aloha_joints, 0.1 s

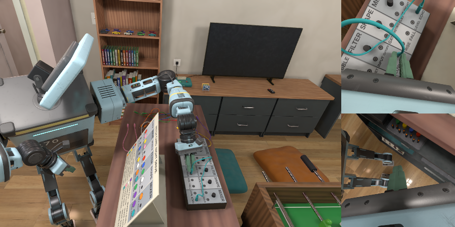R joints 139 30 -102 137 -78 45 -5, 285 9 61, -17 50 -85, 95 31 -1, 0. L joints 5 108 21 106 98 -48 9, 547 452 75, 51 -13 -85, -26 -97 0, 8. Torso joints 345. Base. Camera 1005 -9 781, -68 48 -55, 54 84 7
[0.080, 1.881, 0.364, 1.848, 1.718, -0.837, 0.163, 0.08, 2.430, 0.522, -1.781, 2.386, -1.365, 0.789, -0.090, 0.00, 0.345, 0.000, 0.000, 0.000]

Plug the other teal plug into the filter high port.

[0.052, 1.889, 0.361, 1.842, 1.721, -0.821, 0.159, 0.00, 2.429, 0.520, -1.780, 2.382, -1.362, 0.790, -0.094, 0.00, 0.344, 0.000, 0.000, 0.000]
